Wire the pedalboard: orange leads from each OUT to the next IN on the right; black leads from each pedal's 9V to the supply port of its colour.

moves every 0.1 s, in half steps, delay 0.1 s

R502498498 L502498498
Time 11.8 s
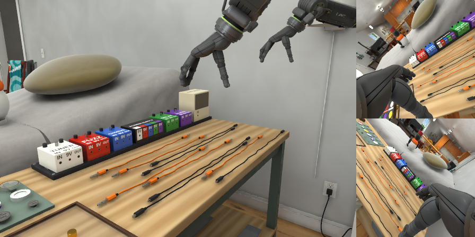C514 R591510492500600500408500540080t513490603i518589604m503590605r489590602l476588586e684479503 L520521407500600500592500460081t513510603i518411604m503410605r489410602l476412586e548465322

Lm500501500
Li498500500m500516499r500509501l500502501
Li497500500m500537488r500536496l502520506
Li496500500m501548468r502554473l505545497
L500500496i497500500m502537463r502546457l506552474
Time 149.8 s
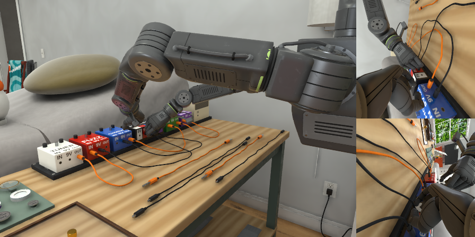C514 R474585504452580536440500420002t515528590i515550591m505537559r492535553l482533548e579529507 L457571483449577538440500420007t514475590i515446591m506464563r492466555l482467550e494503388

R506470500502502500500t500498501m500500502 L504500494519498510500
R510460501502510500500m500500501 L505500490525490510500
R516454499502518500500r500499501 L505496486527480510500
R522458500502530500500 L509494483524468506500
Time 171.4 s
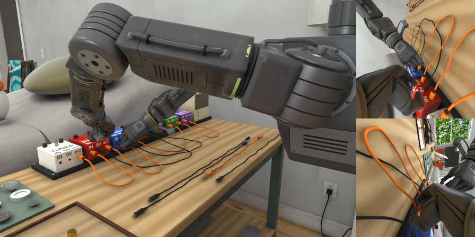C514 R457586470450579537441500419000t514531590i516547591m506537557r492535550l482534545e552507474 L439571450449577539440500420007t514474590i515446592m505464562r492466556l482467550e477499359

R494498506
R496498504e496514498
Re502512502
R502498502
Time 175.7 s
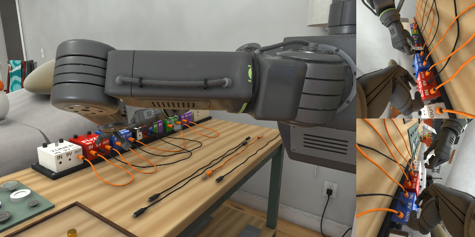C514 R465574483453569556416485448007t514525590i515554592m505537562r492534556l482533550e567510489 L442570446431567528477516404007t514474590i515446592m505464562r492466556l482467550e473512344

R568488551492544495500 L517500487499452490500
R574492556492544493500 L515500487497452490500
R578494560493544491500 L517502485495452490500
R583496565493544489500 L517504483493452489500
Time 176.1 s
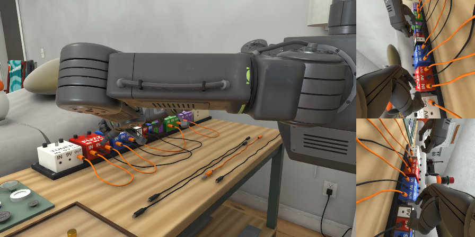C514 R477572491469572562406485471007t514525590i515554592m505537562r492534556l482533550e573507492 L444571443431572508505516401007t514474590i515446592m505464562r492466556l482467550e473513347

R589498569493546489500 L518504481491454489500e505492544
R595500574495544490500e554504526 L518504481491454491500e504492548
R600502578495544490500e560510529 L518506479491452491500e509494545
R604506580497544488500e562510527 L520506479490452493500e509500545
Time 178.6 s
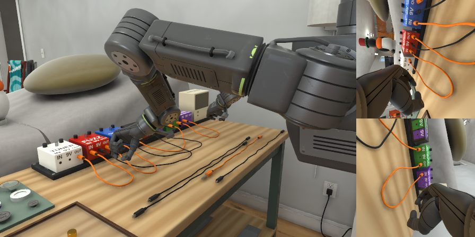C514 R549578537535577554415501553007t514525590i515554592m505537562r492534556l482533550e623510499 L462578424464577447583500444007t514474590i515446592m505464562r492466556l482467550e490498372

B441498500
B445498500
L496504502 B454498500
B467499500
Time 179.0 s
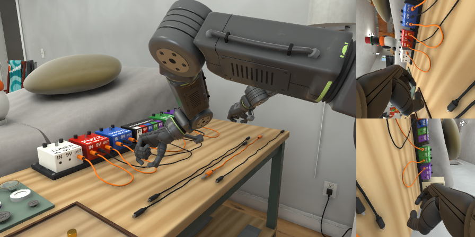C514 R570577523534577554415500553007t514525590i515554592m505537562r492534556l482533550e643510486 L483577409463577447583501444007t514474590i515446592m505464562r492466556l482467550e509498359

B484499500
hold
hold
hold
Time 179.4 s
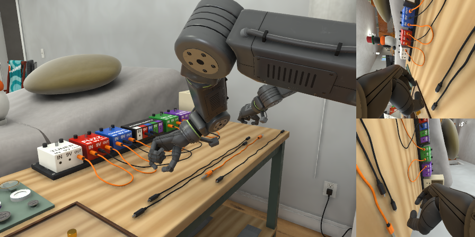C514 R577577518534577554415500553007t514525590i515554592m505537562r492534556l482533550e650510481 L490577404463577447583501444007t514474590i515446592m505464562r492466556l482467550e517498354

hold
R507492492
hold
hold
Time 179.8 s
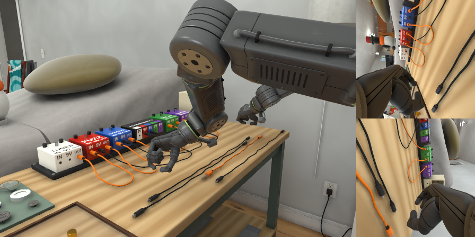C514 R576578518534577554415500553007t514525590i515554592m505537562r492534556l482533550e650510481 L490578405463576447583501444007t514474590i515446592m505464562r492466556l482467550e516498354

hold
hold
hold
R498518500500502500500 L500518498500502500500
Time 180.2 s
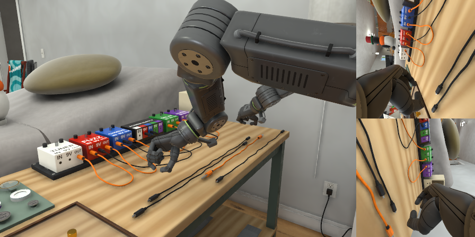C514 R576578518534577554415500553007t514525590i515554592m505537562r492534556l482533550e650510481 L489578405464576447583500444007t514474590i515446592m505464562r492466556l482467550e517498354

R496538502500504500500e480532502 L498540500500506500500
R494558504500506500500 L498560500500508500500
R494564504502508500500 L496564500500508500500
R496562502502508500500 L498562500500508500500
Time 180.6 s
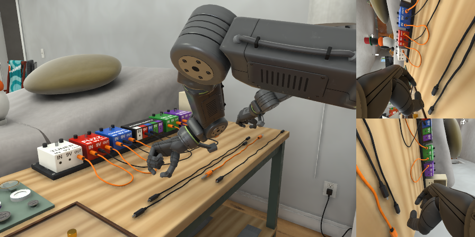C514 R576583519535577553416500555007t514525590i515554592m505537562r492534556l482533550e648513481 L489583405462576447581500442007t514474590i515446592m505464562r492466556l482467550e516501355

R498556500 L500558498500508498500
R500546498500504500500 L500548496
R500536498 L502536496502504500500e503526512
R500522496 L502524498
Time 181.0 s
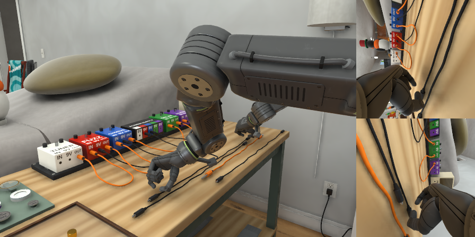C514 R575592519537576553418500558007t514525590i515554592m505537562r492534556l482533550e643519481 L489592405461576449579500439007t514474590i515446592m505464562r492466556l482467550e516508356

R502514498 L500514498
hold
hold
hold
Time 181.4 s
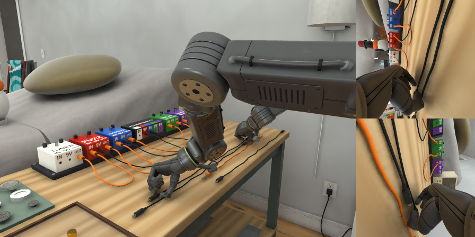C514 R575596519537577552419500558007t514525590i515554592m505537562r492534556l482533550e642520481 L489596405460577450579500438007t514474590i515446592m505464562r492466556l482467550e516510357

L502500496
Rt500502500i500497500 L504500494t500498500i500503500
Rt500504500i500495500 Lt500496500i500505500
hold
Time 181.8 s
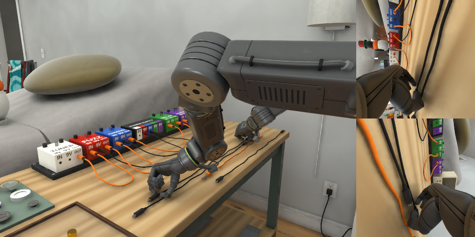C514 R575596519537577552419500558006t514526590i515553592m505537562r492534556l482533550e642520481 L489596405460577450579500438005t514473590i515447592m505464562r492466556l482467550e516510357

Ri500495500 Li501505500
Ri500495500 Lt501498500i501505500
Rt500502500i500495500 Li501505500
Rt500502500i501495500 Lt500497500i500505500
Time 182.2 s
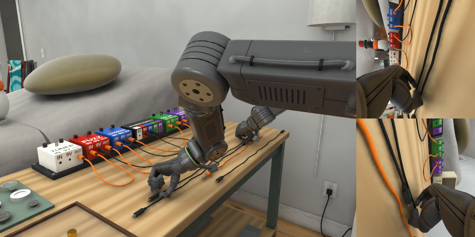C514 R575596519537577552419500558001t514529590i515549592m505537562r492534556l482533550e642520481 L489596405460577450579501438000t514470590i516452592m505464562r492466556l482467550e516510357

Rt500503500i501495499 Lt500497500i500505499
Rt500504500i501495499 Lt500500499i500502499
Rt500500499i500498499 Lt501496498i501505498m500500499r500500498l500500499
Rt501503498i501495498m500500498r500500498l500500499 Li501505497m500500497l501500498
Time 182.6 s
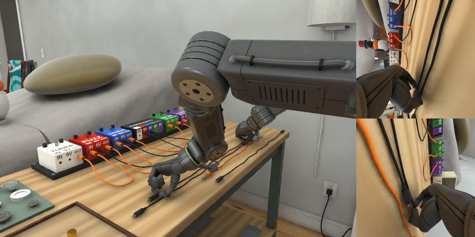C514 R575596519537577552419500558000t514531591i516546592m505537562r492534556l482533550e642520481 L489596405460577450579501438000t514470591i516454592m505464562r492466556l482467550e516510357

Rt501504497m500500497l500500498 Lt501495498r500500497
Ri501495498r500500497l501500498 Lm500500497l501500498
R500496496m500500497l501500498 L502496496m500500497r500500498l500500498
R500486496r500500498l501500498 L502486496r500500498l500500498
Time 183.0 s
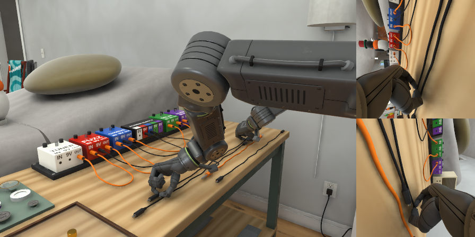C514 R575596519537577552419500558000t514531590i516546592m505537560r492534554l482533549e642520481 L489596405460577450579501438000t514470590i516454592m505464559r492466553l483467548e516510357

R500460496m500500497r500500498l500500498 L500460498
R502430498t500504499r500500498l500500498e516466503 L500432498t501497498i501504498m500500498r500500498l500499498
R502400498t500503499i500497498m500500498r500500498 L500402498t500497499m500499499r500499498l500499499
R502382496r500501499l500501499 L502382498r500499499e510412481
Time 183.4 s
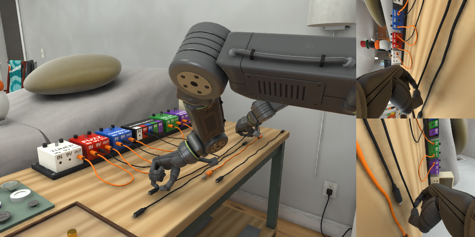C514 R575591519537577552419500558000t514530590i516546592m505537557r492534551l482533546e644518481 L489591405460577450579500438000t515470591i516454592m505464557r492466551l482467546e516506355

R500370498t501503499 L500372496m500500501e520396481
R500370498m500500501l500501500 L500368498e525396482
R502376498 L500378498e531402484
R500388498t501504498i501496498 L500390496t500496498e531416484
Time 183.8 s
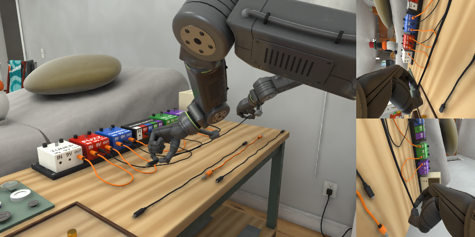C514 R575569519537577552419500558000t515530591i516546592m505537556r492535550l482534545e649510481 L490569405460577450578501438000t514470591i516455592m505463557r492466550l482466545e518491352

R500406496 L500406496m500500499
R500422498t500503499 L500422496t500497499
R500448498 L500450498m500499500
L500474498m500500501
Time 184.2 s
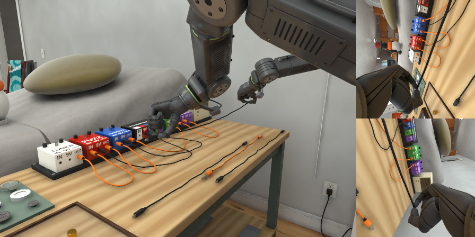C514 R575555519537577552419500558000t515530591i516546592m505537557r492535550l482534546e652505480 L490555405460577450578501438000t514470591i516455592m505463556r492466550l482466545e522479348

hold
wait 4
R500498496 L500500496
hold
hold
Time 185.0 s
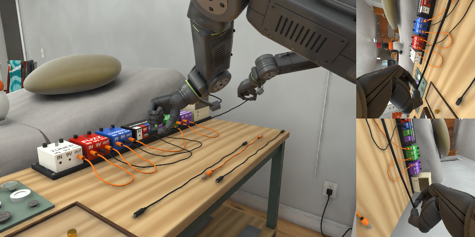C514 R575552519537577552419500558000t515530591i516546592m505537557r492535550l482534546e653504480 L489552405460577450579500438000t514470591i516455592m505463557r492466550l482466545e522477347

B503500500
B511501500
L498500496 B523501500
B535502500
B545502501
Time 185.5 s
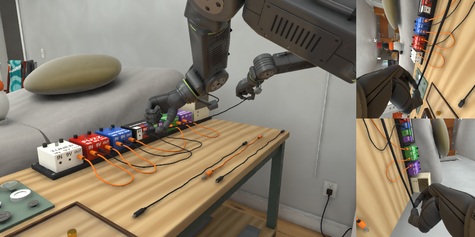C514 R574551520537577552419500558000t515530591i516546592m505537557r492535550l482534546e649504482 L488551406460577450579501438000t514470591i516455592m505463557r492466550l482466545e519477350

B550503501
B552503501
B549503500
L504496494500500500500 B544502500
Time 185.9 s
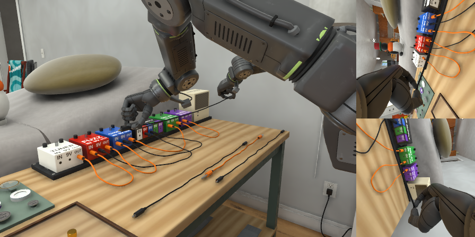C514 R557552531537577552419500558000t515530591i516546592m505537557r492535550l482534546e632504493 L471552416460577449579500438000t514470591i516455592m505463557r492466550l482466545e502477360

B535502500
B524502501
B512501501
hold
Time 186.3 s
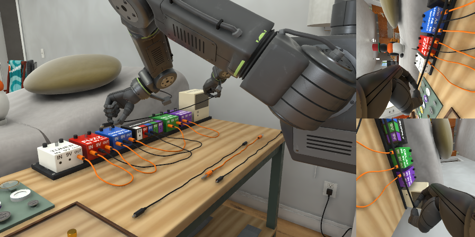C514 R541552541537577552419500558000t515530591i516546592m505537557r492535550l482534546e620504502 L456552426460577449579500438000t514470591i516455592m505463557r492466550l482466545e490477368

hold
hold
hold
hold
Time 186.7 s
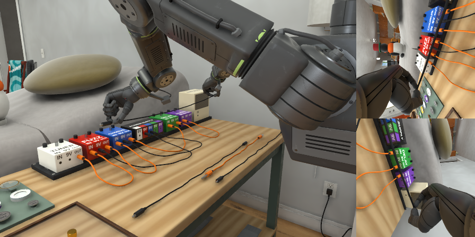C514 R542551541537577552418500558000t515530591i516546592m505537557r492535550l482534546e619504502 L456551426460577449579500438000t514470591i516455592m505463557r492466550l482466545e489477369

hold
R502496496
hold
L500498498
